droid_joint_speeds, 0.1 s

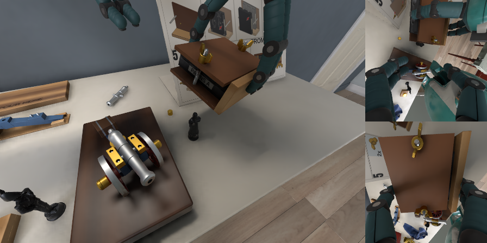R joints 81 35 -60 102 80 -87 -158, 427 15 144, 7 22 -97, -53 -82 -22, 122, tips 0 -71 146, 12 68 147, -12 68 146. L joints 94 74 -78 116 -56 65 -59, 370 121 225, -13 -46 -88, -37 -80 48, 71, tips 0 45 146, 12 -44 146, -12 -44 147. Torso joints 487. Base. Head 15 45. Camera 187 21 227, 68 18 -71, 26 -97 0

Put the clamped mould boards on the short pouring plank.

[-0.01, -0.12, 0.17, 0.37, -0.23, 0.39, 0.01, 0.15, 0.000, 0.000, 0.000, 0.000, 0.000, 0.000, 0.000, 0.000, 0.000, -0.23, 0.43, 0.09, -0.56, 0.79, 0.26, -0.70, 0.43, 0.000, 0.000, 0.000, 0.000, 0.000, 0.000, 0.000, 0.000, 0.000, -0.002, 0.000, 0.000, 0.00, 0.00, 0.00]
